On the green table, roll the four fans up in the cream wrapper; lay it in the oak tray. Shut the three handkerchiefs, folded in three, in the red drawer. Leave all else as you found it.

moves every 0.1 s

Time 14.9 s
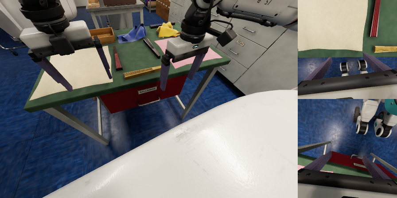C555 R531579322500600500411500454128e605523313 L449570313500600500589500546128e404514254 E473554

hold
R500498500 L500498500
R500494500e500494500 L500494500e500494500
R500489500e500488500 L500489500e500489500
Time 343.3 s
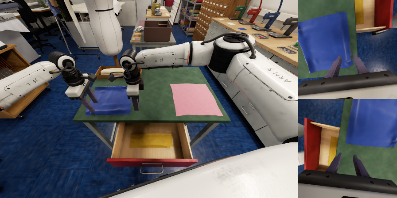C549 R483617335500600499495501600048e556535316 L423618333501600500505500400048e393553263 E486549

R469510527 L470510525
R472510526501499501500 L473510523501499501500
R475510524 L476509520
R480509519 L480508517
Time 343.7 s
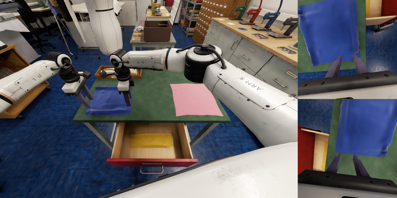C549 R471621345500600499494501600048e539541313 L412622343501600500506500400048e398553268 E486549

R485506515 L485506513
R492503509 L492503507
hold
hold
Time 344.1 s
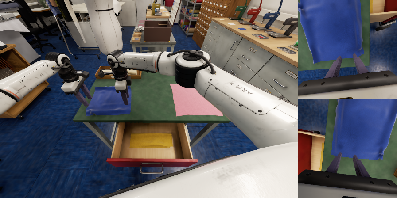C549 R468622348500600500494500600048e531543310 L409623345501600500506500400048e401553270 E486549

hold
R500504502 L499504500
R500508502 L500508500
R500512501 L501511499
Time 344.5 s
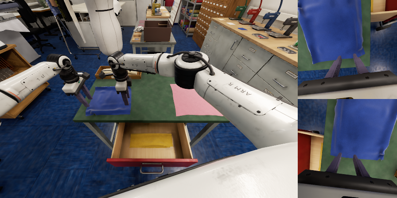C549 R468625349500600500494500600048e531544310 L409625345500600500506500400048e401554270 E486549

R500512501 L500512499
R500513501501499500500 L500512499500499500500
R500513501 L500512500
R499510501 L500510500
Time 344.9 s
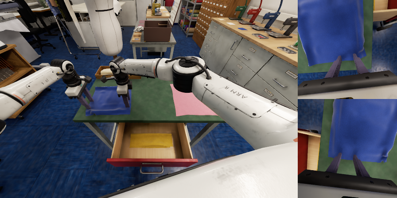C549 R468630349500600501493499600048e530547309 L409631345500600500507500400048e401556270 E486549

R499507501 L500507499
R500504500 L500504500
hold
hold
hold
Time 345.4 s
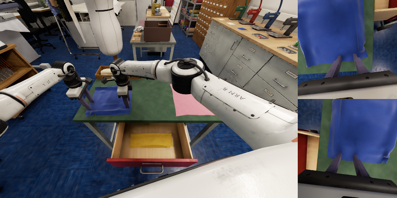C549 R467632349500600501493499600048e530548309 L409632345500600500507500400048e402557270 E486549

R500501501
L501501500
R500502500 L500502500
L500502500
R500502500500500500490 L500502500500500500476
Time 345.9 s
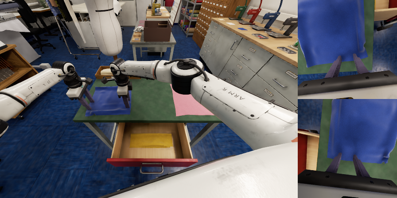C549 R467632349500600501493499600048e529549309 L409632345500600500507500400048e402557270 E486549

R500503500500500500490
R500503500500500500490 L500503500
R500502501500500499490
R500502501501500499490
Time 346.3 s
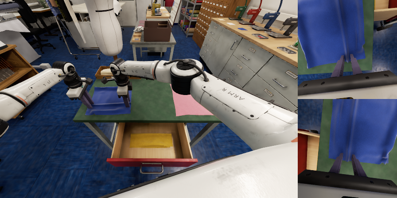C549 R467632349500600500493500600035e528549309 L409632345500600500507500400025e402557270 E486549

R500503501501500500490
R500503501500500501492
R500503501500500500500
R500503501500500500490 L500503501500500500490
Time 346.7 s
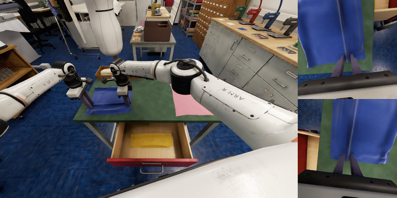C549 R467632349500600500493500600021e529549309 L409632345500600500507500400025e402557270 E486549

R500502501500500500490 L500503501500500500490
R500502502500500500494 L500503501500500500490
R500503501501500500494
L500503500501500500492
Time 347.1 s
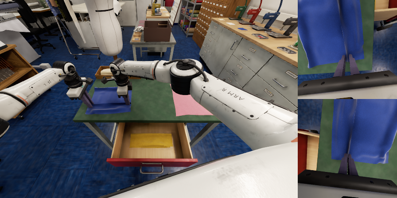C549 R467632349500600501493499600003e529549309 L409632345500600500507500400015e402557271 E486549

R500502500500500500495 L500503500501500500492
L500503500500500500492
R500503500
hold
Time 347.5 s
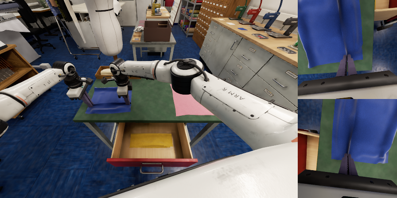C549 R467632349500600501493499600002e529549309 L409632345500600500507500400005e402557270 E486549

hold
hold
R500504500
hold
R500503500 L500502500500500500495
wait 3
L500503500
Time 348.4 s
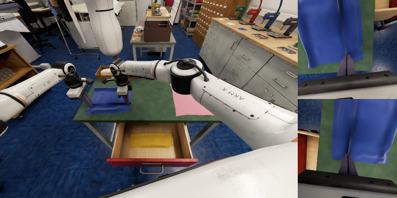C549 R467632349500600501493499600002e529549309 L409632345499600500507501400002e401557270 E486549

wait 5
R500504500
hold
R500503500
hold
hold
hold
hold
R500495500 L500495500
R501486499 L500486500
R501477499 L500476500500500499500
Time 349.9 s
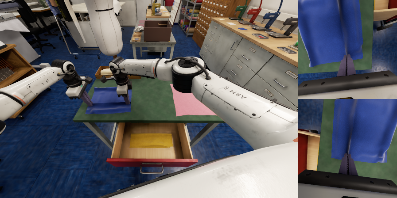C549 R468630349500600501493499600002e531547309 L409630345499600500507500400002e401556270 E486549

R501473499499500500500 L500472499
R501471499 L500471500
R501470499 L501470499499501500500
R502469498499501500500 L502469499
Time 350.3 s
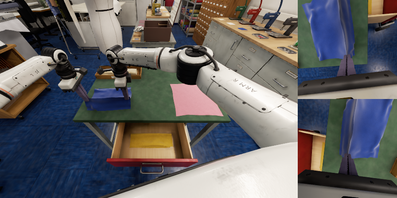C549 R468616349500600500493500600002e533540311 L409616344500600500507500400002e399550270 E486549

R503470497 L502469500
R504469498 L503469499
R507468497 L506468499
R510467496500501499500 L510467498500501500500
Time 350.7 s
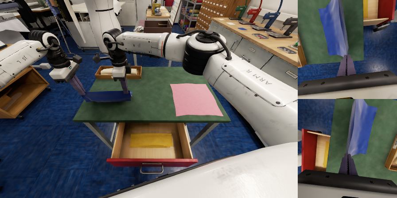C549 R470602348500600500494500600002e537532312 L411602344500600500506500400002e399544270 E486549

R513466496 L514466497
R516468495 L516469497
R519473495499501500500 L518473497499501500500
R521481495 L521481496
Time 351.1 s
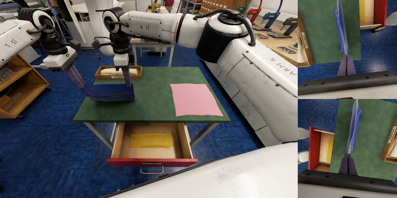C549 R477589346500600500495500600002e545524313 L418589343500600500505500400002e401538272 E486549

R524488494499501500500 L523488496
R530492493 L530492495500501499500
R537494492499501500500 L537493494499502499500
R543495492 L543494494e513491507
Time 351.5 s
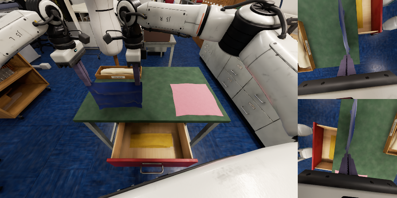C549 R488585343500600500496500600002e560521314 L428584341500600500504500400002e404536274 E486549

R545496492498501499500 L546495493499501500500e516486509
R544496490498501499500 L544497492498501500500e517489508
R542497490498501499500 L542498492e518493509
R537499490498501500500 L537499492499501499500
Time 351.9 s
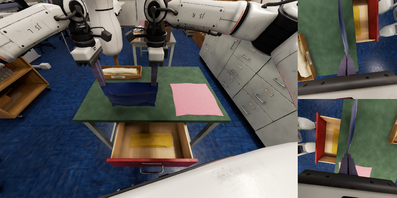C549 R507582339500600499498501600002e579521312 L448582338500600497502497400002e411531277 E486549

R532500489498501500500 L532500491499501499500
R528500487498501499500 L528500489499501499500
R526501486498501499500 L526501487499501500500e508491502
R525502485e524500489 L525502486498501500500e507491501
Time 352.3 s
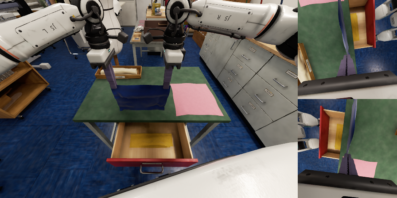C549 R523582333500600496499504600002e592522308 L463582333500600496500496400002e416529279 E486549

R524502485499501500500 L524502486
R521502486 L522503487
R519503487498500499500 L518502488499501499500
R515502489498500499500 L514502489
